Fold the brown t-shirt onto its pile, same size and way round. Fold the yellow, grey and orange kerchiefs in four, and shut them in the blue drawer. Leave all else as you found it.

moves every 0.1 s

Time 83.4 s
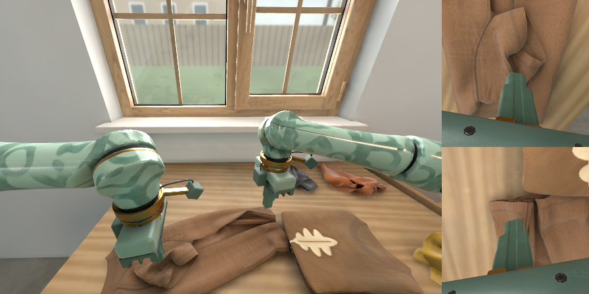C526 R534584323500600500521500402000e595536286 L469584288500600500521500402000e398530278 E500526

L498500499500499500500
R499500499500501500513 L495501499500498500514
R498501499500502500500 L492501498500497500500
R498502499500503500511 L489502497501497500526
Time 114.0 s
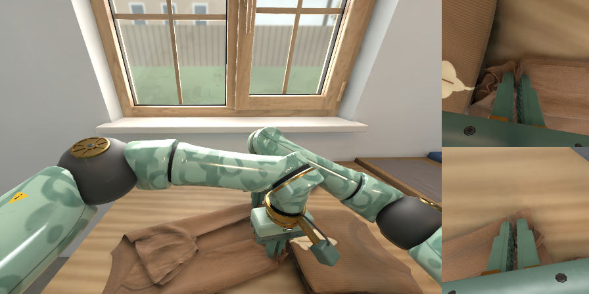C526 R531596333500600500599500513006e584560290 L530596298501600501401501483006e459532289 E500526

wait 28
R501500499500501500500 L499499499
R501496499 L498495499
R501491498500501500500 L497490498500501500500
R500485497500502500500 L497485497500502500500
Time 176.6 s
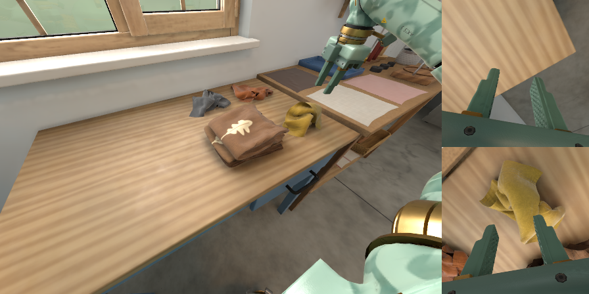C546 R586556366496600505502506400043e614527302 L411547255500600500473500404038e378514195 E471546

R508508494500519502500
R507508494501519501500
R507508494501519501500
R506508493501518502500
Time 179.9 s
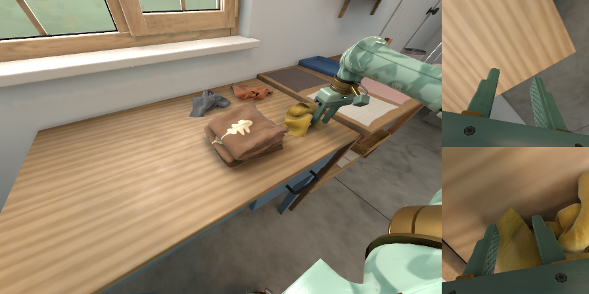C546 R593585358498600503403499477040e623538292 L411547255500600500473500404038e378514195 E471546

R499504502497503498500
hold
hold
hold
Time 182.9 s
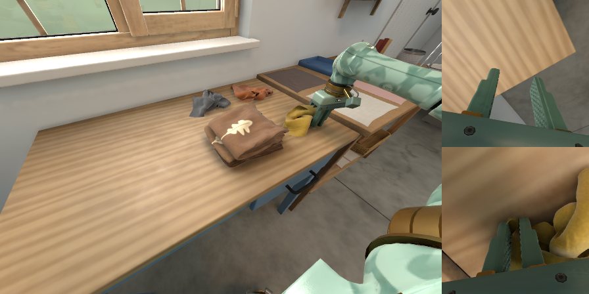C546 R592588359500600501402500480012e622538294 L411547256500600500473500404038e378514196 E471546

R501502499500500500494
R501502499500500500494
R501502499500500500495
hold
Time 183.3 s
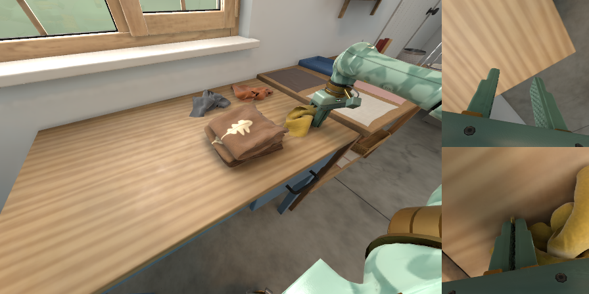C546 R592588359499600501402500480002e622538294 L411547256500600500473500404038e378514195 E471546

hold
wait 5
R500497500500498500500
R500493501500495500500
R499486501501491500500
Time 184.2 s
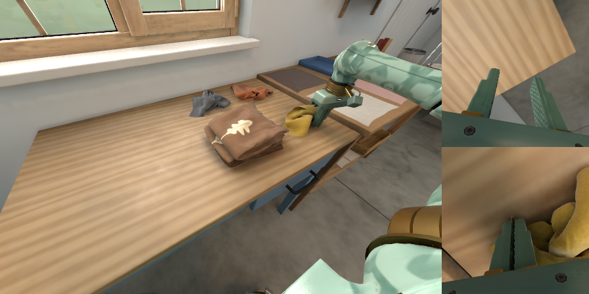C546 R592587359499600501403500476002e622537294 L411547255500600500473500404038e378514195 E471546

R499480501501487500500
R498475502502484500500
R498473502502483500500
R497472502504482499500
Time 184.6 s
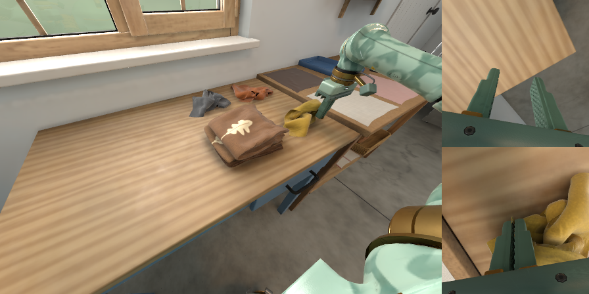C546 R592577360499600503410500456002e621536295 L411547255500600500473500404038e378514195 E471546

R497472503506483499500
R497473503508484499500
R497473503510485499500
R497473502511485499500
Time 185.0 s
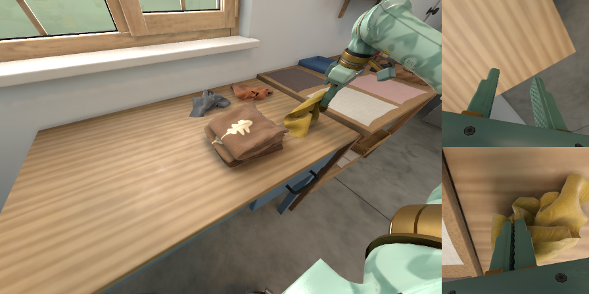C546 R590566362498599514423508437002e621535294 L411547255500600500473500404038e378514195 E471546

R497474502511485499500
R497475502511485499500
R496475502511485498500
R495474502511485499500
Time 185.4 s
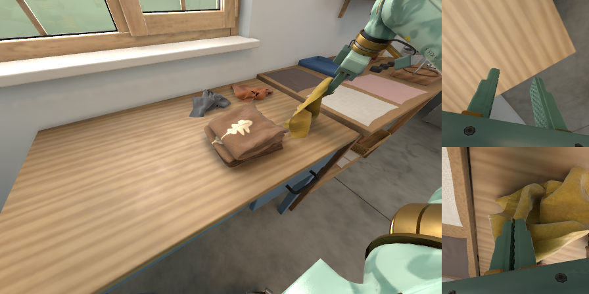C546 R589556363496596527436519425002e623535292 L411547255500600500473500404038e378514195 E471546

R495474501511485499500
R495474501511485499500
R494473501511486499500
R494473501511486499500
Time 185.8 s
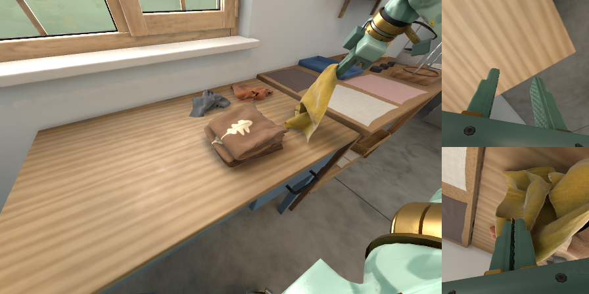C546 R586544364489590542456534417002e624535291 L411547255500600500473500404038e378514195 E471546

R494473500511485499500
R493472500511485499500
R492471500511485499500
R491470500511485499500
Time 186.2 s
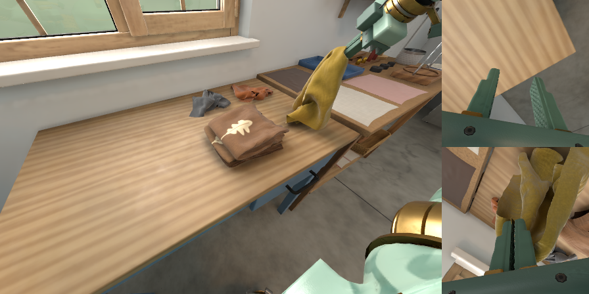C546 R583533364480583553475548416002e624534290 L411547255500600500473500404038e378514195 E471546

R491469500511485498500
R491467499511485499500
R490465499512486499500
R489462499513489498500
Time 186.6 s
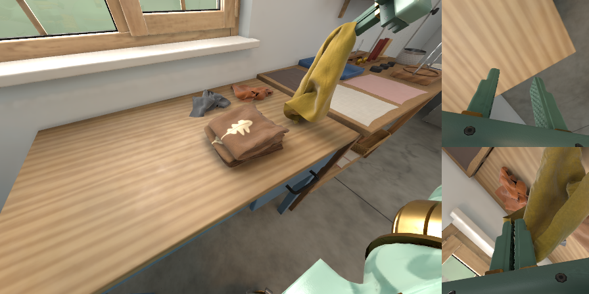C546 R580521364470575559492560420002e623532292 L411547255500600500473500404038e378514195 E471546

R488458500514492498500
R486452499515493498500
R484448498516493497500
R482446497516494497500
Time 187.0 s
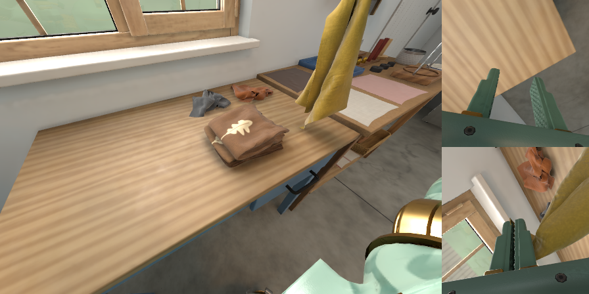C546 R574500364465561570505576436002e618526296 L411547255500600500473500404038e378514195 E471546

R479446497516494498500
R478449496515494498500
R477454495515494498500
R475462493516493498500
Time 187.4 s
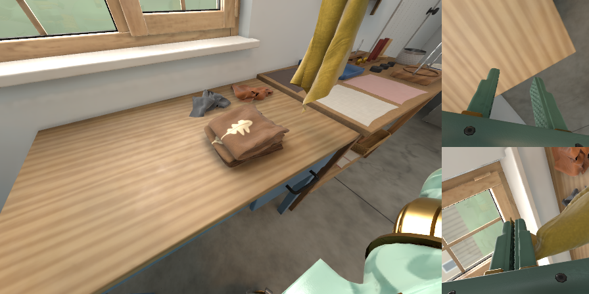C546 R566481363460549578512587452002e611517302 L411547255500600500473500404038e378514195 E471546

R474470492515494498500
R472479491509496499500
R469485489504498500500
R465489486501499501500
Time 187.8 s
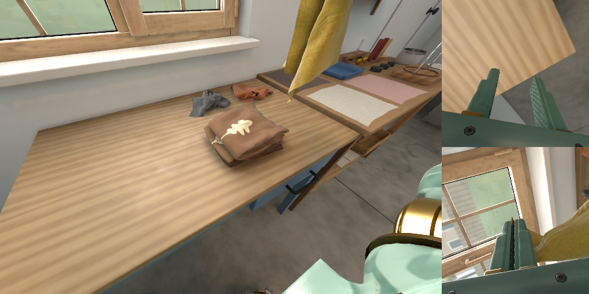C546 R553469359456536582517593468002e607513304 L411547255500600500473500404038e378514195 E471546

R462490483500499501500
R458491481e477484510
R456492480500499501500
R454494480
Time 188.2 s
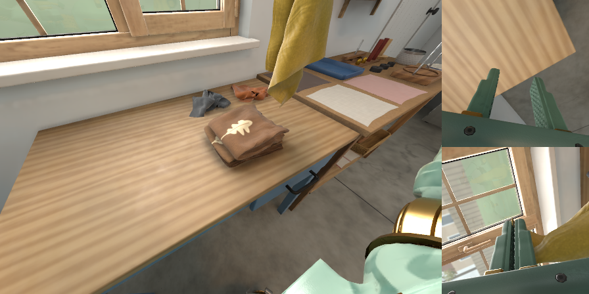C546 R536465352454536581516593468002e598506308 L411547256500600500473500404038e378514195 E471546

R454494479500499501500
R454496479499499501500
R455497478499499501500e469484506
R456499479498499503500e468487506
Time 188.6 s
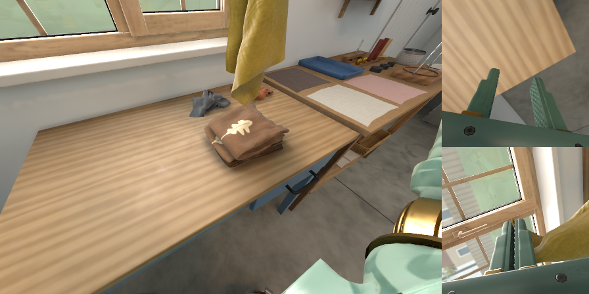C546 R518463345453536581515593467002e586498310 L411547256500600500473500404038e378514195 E471546

R457500480497498504500
R459500480496498505500
R460500478496499506500
R459502478495499507500
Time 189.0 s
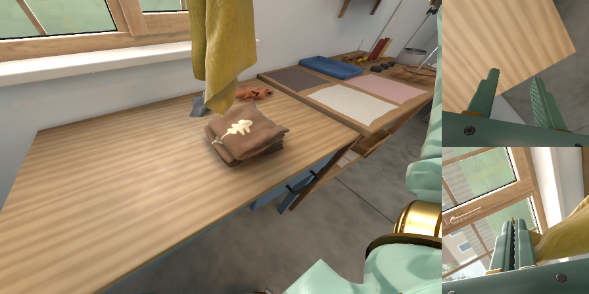C546 R498463335449537578509592462002e574492309 L411547255500600500473500404038e378514195 E471546

R458503479495499507500
R459504479495499506500
R458504478495499506500
R459504478495499506500
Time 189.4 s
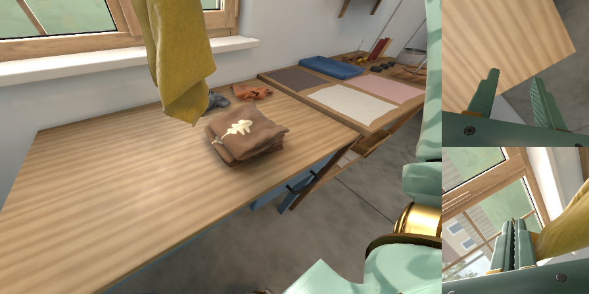C546 R480465326445538574501589455002e563487307 L411547255500600500473500404038e378514195 E471546

R460505479495499506500
R464506481496499506500
R468506483496499506500
R476505486497499504500
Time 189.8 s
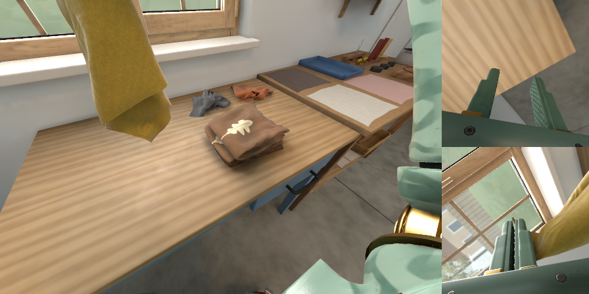C546 R465467319441538571494586449002e551484305 L411547255500600500473500404038e378514195 E471546

R484503490498499503500
R493501495
R498500498
hold
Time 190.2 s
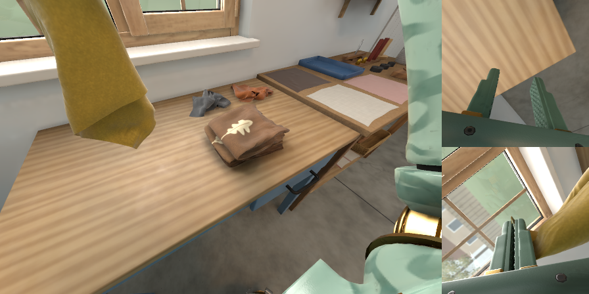C546 R460468316440538570492585447002e548484304 L411547255500600500473500404038e378514195 E471546

hold
E501499
E511487
E535461
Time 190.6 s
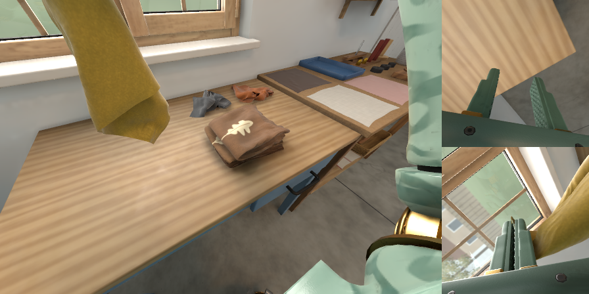C545 R461468316440538571492585447002e549484303 L411547256500600500472500404038e378514196 E472545

E564429
E588404
E595396
E582410
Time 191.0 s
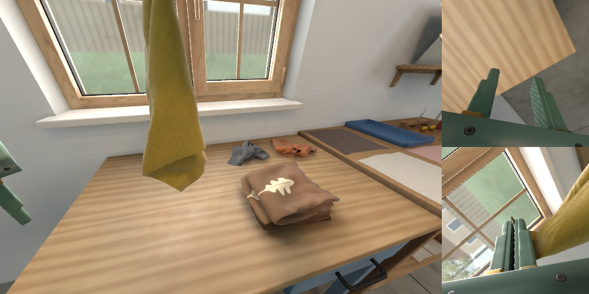C526 R490477322464538585476585452002e570493283 L424556279500600500444500417038e375523232 E489526

E553441
hold
hold
hold
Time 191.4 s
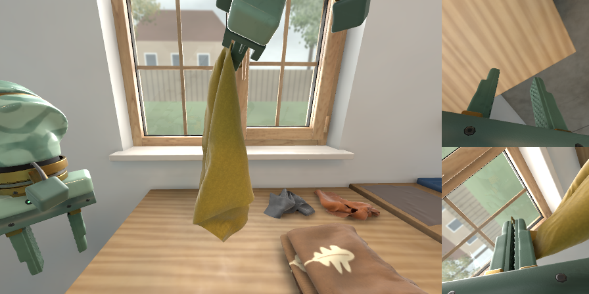C514 R508482322480538590468585457002e580498269 L436562292500600500430500428038e379528255 E500514

hold
hold
hold
hold
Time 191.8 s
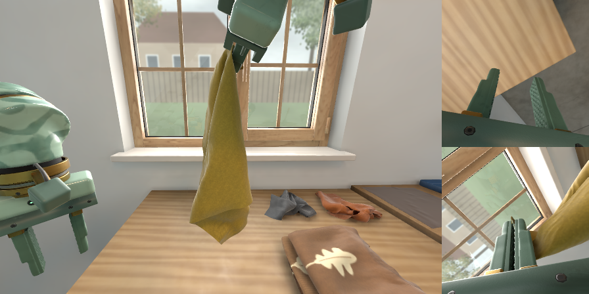C514 R508483322481538590468585458002e580498269 L436562293500600500430500429038e379528255 E500514

hold
hold
hold
hold
